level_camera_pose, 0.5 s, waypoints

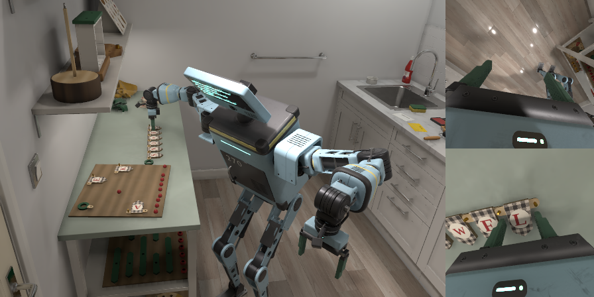R -394 956 2084, 1 100 1, -18 -1 98, 60. L 302 763 780, 0 100 0, -71 0 71, 110. Base. Camera 977, 2 47 88, 100 -4 0
R402739771501600501482499598060 L575691445500600500429500571110 B500500500

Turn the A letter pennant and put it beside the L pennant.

R403728753501600502469499595063
